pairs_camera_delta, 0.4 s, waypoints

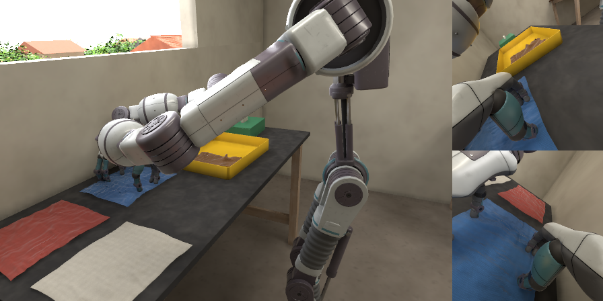R -478 104 1336, 3 94 34, -51 31 -80, 60, tips 21 17 154, 30 98 155, 6 98 154. L -314 132 1243, 3 94 34, -51 31 -80, 60, tips 21 -18 153, 30 -98 155, 6 -98 155. Base. Camera 565, -3 -94 -35

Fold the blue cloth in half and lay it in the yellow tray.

R: position x=+0 y=+2 z=+1 rotation rx=+0.0 ry=+0.0 rz=-0.1 grip=-1 thumb thumb_x=+0 thumb_y=+0 thumb_z=-1 index index_x=+0 index_y=+0 index_z=+0 middle middle_x=-1 middle_y=+0 middle_z=+0 | L: position x=+0 y=+3 z=+1 grip=-1 thumb thumb_x=+0 thumb_y=+0 thumb_z=+0 index index_x=+0 index_y=+0 index_z=+0 middle middle_x=+0 middle_y=+0 middle_z=+0 | base forward=+0 left=+0 turn_left=+0.0
